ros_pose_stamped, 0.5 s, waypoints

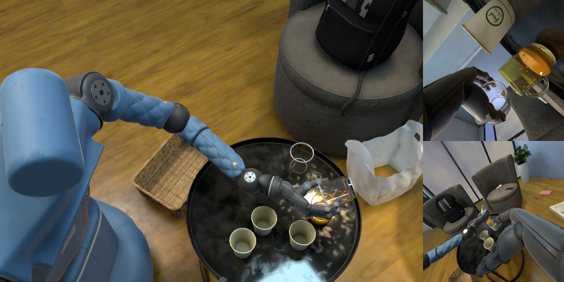R 538 -104 738, -23 84 -49, 97 21 -11, 96, tips 17 -13 122, 29 106 124, 6 107 125, -18 107 121. L 822 257 562, 87 49 8, -49 87 5, 64, tips 17 -8 124, 27 -87 125, 6 -89 125, -16 -82 121. Camera 662 -313 1623, -16 53 -83, 98 21 -5
right_pose: {position: {x: 0.5380, y: -0.1039, z: 0.7379}, orientation: {x: -0.564, y: -0.654, z: -0.279, w: 0.420}}
right_gripper: {position: 0.0960}
right_thumb: {thumb_x: 0.0168, thumb_y: -0.0127, thumb_z: 0.1219}
right_index: {index_x: 0.0291, index_y: 0.1059, index_z: 0.1235}
right_middle: {middle_x: 0.0056, middle_y: 0.1070, middle_z: 0.1246}
right_ring: {ring_x: -0.0180, ring_y: 0.1068, ring_z: 0.1211}
left_pose: {position: {x: 0.8217, y: 0.2569, z: 0.5622}, orientation: {x: -0.154, y: 0.662, z: 0.203, w: 0.705}}
left_gripper: {position: 0.0637}
left_thumb: {thumb_x: 0.0169, thumb_y: -0.0081, thumb_z: 0.1238}
left_index: {index_x: 0.0273, index_y: -0.0873, index_z: 0.1249}
left_middle: {middle_x: 0.0056, middle_y: -0.0892, middle_z: 0.1248}
left_ring: {ring_x: -0.0157, ring_y: -0.0818, ring_z: 0.1210}

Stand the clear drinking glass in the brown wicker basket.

right_pose: {position: {x: 0.5379, y: -0.1034, z: 0.7380}, orientation: {x: -0.564, y: -0.654, z: -0.280, w: 0.420}}
left_pose: {position: {x: 0.8250, y: 0.2604, z: 0.5661}, orientation: {x: -0.176, y: 0.683, z: 0.206, w: 0.678}}
left_gripper: {position: 0.0496}
left_thumb: {thumb_x: 0.0189, thumb_y: -0.0394, thumb_z: 0.1188}
left_index: {index_x: 0.0253, index_y: -0.0652, index_z: 0.1228}
left_middle: {middle_x: 0.0056, middle_y: -0.0757, middle_z: 0.1229}
left_ring: {ring_x: -0.0159, ring_y: -0.0816, ring_z: 0.1209}
